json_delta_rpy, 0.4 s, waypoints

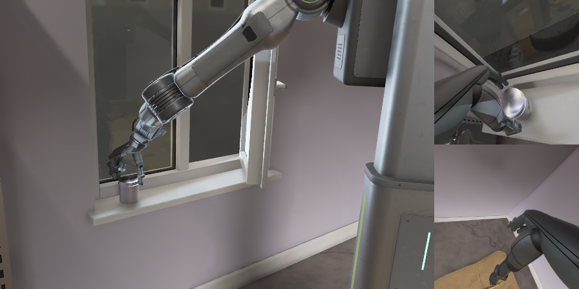R 687 -492 515, -1 0 -100, 100 0 -1, 114, tips 18 -13 147, 25 124 148, 5 125 149, -15 125 145, -33 123 122. L 373 846 93, 2 -1 -100, -34 -94 0, 96, tips 18 2 148, 28 -113 149, 8 -112 149, -12 -48 79, -26 -47 71. Camera -957 330 635, 95 14 -28, 15 -99 4

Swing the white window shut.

{"right": {"position": {"x": -0.2, "y": -0.1, "z": 0.1}, "rotation": {"roll": 0.1, "pitch": 0.0, "yaw": 0.0}}, "left": {"position": {"x": 13.4, "y": -39.7, "z": 44.0}, "rotation": {"roll": 1.2, "pitch": -0.4, "yaw": -7.7}, "thumb": {"thumb_x": 0.1, "thumb_y": -0.8, "thumb_z": 0.0}, "index": {"index_x": -0.3, "index_y": -0.2, "index_z": -0.1}, "middle": {"middle_x": -0.1, "middle_y": -0.4, "middle_z": -0.2}, "ring": {"ring_x": 0.0, "ring_y": 0.0, "ring_z": 0.2}, "little": {"little_x": 0.2, "little_y": 0.0, "little_z": 0.0}}}
